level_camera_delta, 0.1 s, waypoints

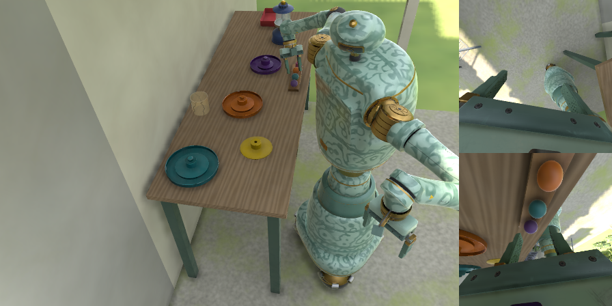R 230 1159 1720, 12 87 -48, 97 1 26, 55. L 328 927 557, 0 100 0, -56 0 83, 110. Base. Camera 1246, -7 71 70, 100 10 0

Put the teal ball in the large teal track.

R512506519500506498500 L500500499500500500500 B500500500
